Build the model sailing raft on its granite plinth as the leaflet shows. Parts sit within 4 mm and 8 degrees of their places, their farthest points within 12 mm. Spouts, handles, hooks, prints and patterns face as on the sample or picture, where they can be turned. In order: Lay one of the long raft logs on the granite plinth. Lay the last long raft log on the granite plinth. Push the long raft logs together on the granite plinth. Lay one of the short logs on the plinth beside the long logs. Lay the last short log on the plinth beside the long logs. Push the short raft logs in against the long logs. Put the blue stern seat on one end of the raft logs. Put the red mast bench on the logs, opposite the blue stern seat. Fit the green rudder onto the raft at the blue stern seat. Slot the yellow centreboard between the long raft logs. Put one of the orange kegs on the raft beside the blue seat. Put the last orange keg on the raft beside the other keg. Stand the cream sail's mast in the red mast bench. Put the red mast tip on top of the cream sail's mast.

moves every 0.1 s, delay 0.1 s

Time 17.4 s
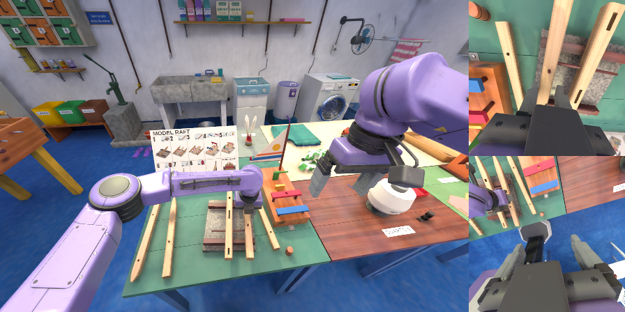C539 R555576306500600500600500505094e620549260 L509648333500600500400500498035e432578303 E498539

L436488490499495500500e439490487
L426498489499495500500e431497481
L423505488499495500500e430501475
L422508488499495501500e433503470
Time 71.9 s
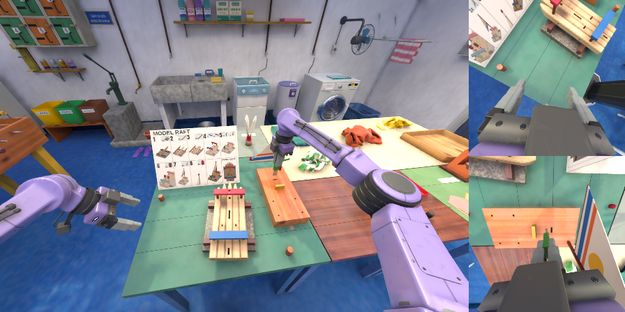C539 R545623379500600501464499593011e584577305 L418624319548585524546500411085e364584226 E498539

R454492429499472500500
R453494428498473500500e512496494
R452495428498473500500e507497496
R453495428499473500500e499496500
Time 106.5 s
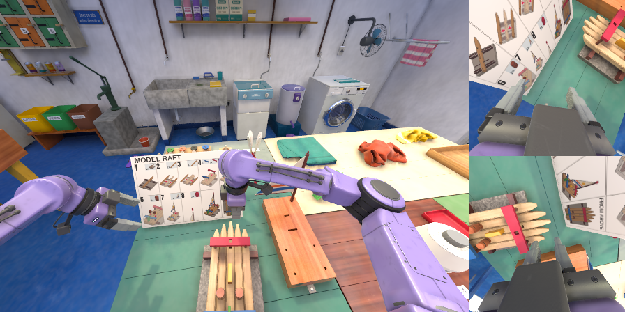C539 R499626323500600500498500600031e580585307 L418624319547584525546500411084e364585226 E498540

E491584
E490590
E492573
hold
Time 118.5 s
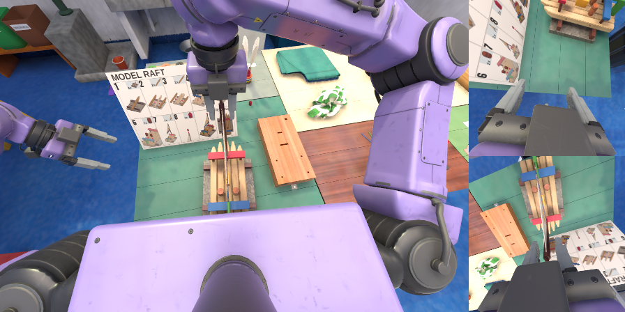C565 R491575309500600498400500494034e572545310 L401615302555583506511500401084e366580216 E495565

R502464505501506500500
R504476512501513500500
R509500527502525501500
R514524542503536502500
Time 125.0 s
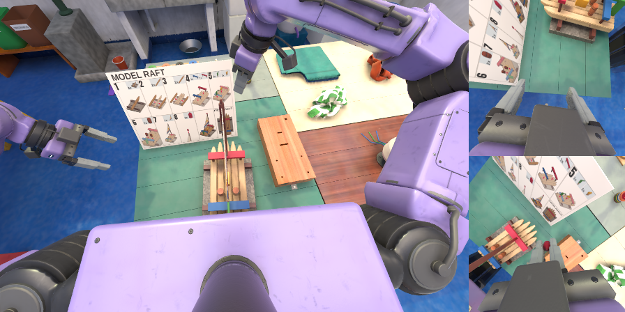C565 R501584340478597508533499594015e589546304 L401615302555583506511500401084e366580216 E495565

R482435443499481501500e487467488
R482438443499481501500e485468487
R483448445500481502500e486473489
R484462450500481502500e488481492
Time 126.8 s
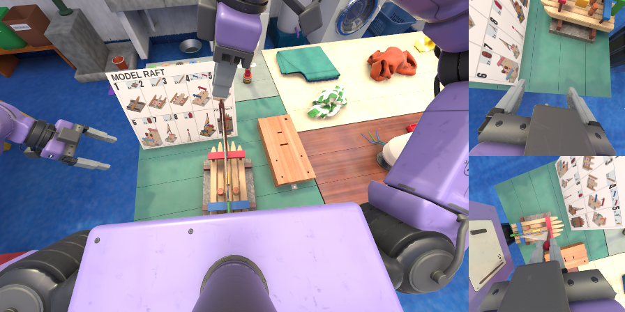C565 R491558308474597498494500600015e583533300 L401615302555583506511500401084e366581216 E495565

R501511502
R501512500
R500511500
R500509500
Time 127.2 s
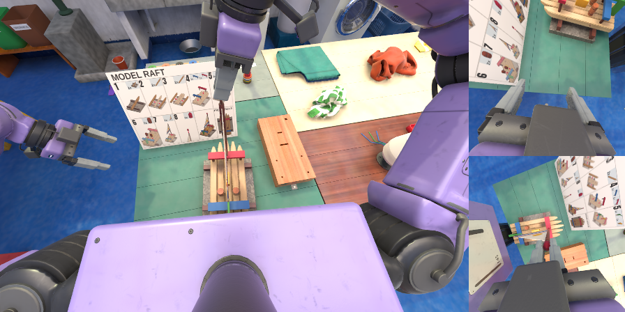C565 R491561309474597498494500600015e584535300 L401615302555583506511500401084e366580216 E495565

R500508500
R499508501
R499508502
R499509502
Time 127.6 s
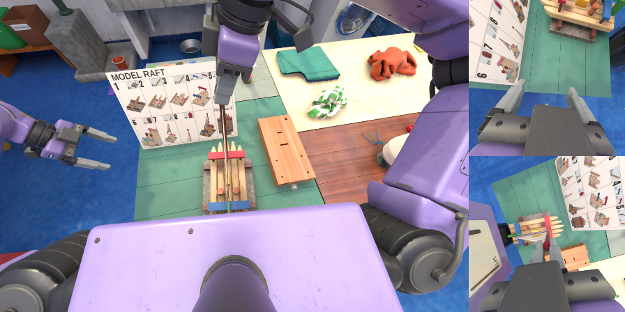C565 R491564309474597498494500600015e585536301 L401615302555583506511500401084e366581216 E495565

R499509501
hold
R500506500
hold
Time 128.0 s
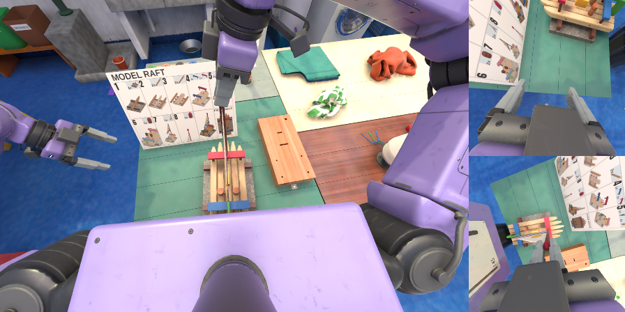C565 R491565309474597498494500600015e585537302 L401615302555583506511500401084e366581216 E495565

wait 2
R500504500
R500502499e499502502
R500501499e499502502
R500501500500500500517
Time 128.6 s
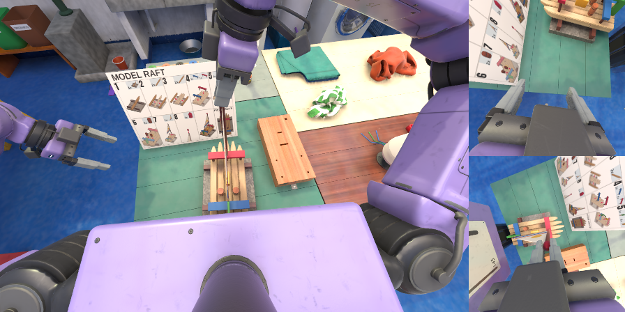C565 R491565309474597499494500600015e585537301 L401615302555583506511500401084e366581216 E495565

R500501500
hold
hold
R500498500
R500490500
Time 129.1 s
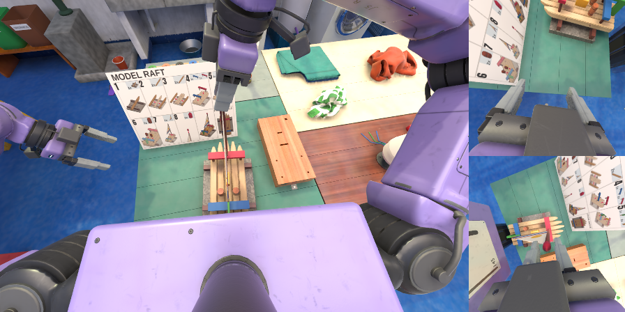C565 R491565309474597498494500600032e585537302 L401615302555583506511500401084e366581216 E495565

R500480500
R501469500
R505464498
R521471494e511491488
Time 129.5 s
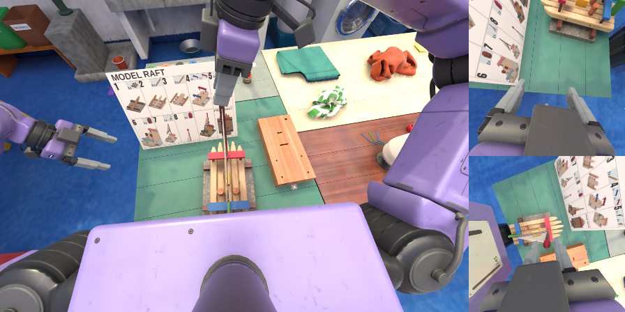C565 R491560309474597499494500600032e584535300 L401615302555583506511500401084e366580216 E495565

R540482490e530501484
R559495487e549512479
R571502484e558518472
R574506483e560524468
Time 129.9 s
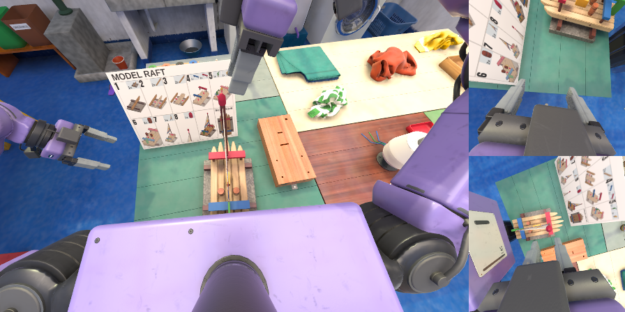C565 R501553306474596499494500600032e592533295 L401615302555583506511500401084e367581216 E495565

R570507483
R556506486
R540505489
R524504493
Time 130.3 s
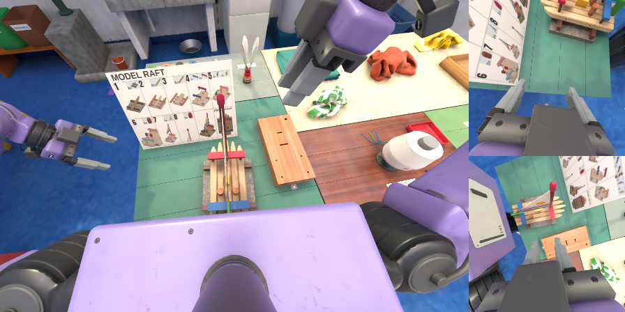C565 R523555301473596499494499600032e610541285 L401615302555583506511500401084e366580216 E495565

R511502497
R504501499
hold
R500500500500500499500
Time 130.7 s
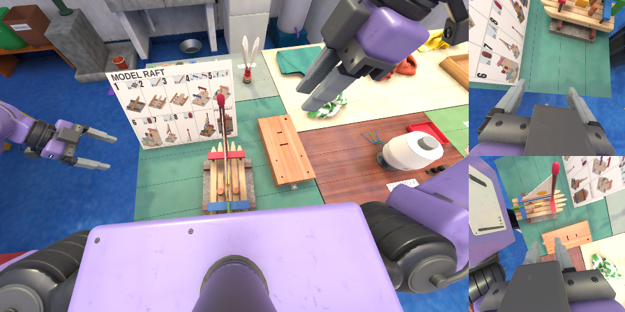C565 R529555300474596499494500600032e614543281 L401615302555583506511500401084e366580216 E495565

hold
hold
hold
hold
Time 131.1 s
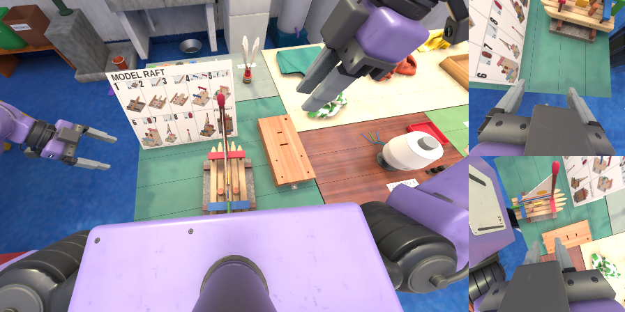C565 R529555300474597499494500600032e614543281 L401615302555583506511500401084e366580216 E495565

hold
hold
hold
hold
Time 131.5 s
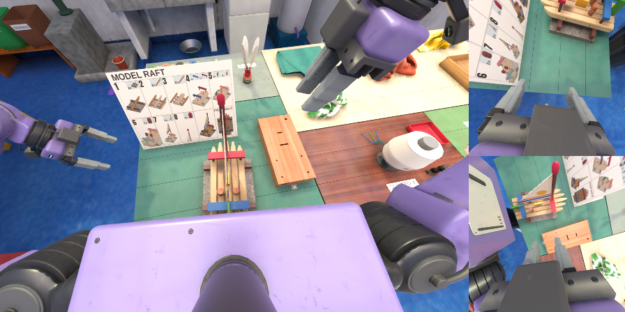C565 R529555300474597499494500600032e614543281 L401615302555583506511500401084e366580216 E495565

hold
hold
hold
hold
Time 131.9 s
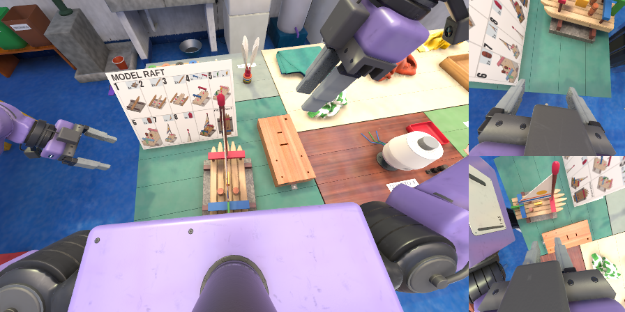C565 R529555300474597499494500600032e614543281 L401615302555583506511500401084e366580216 E495565

done
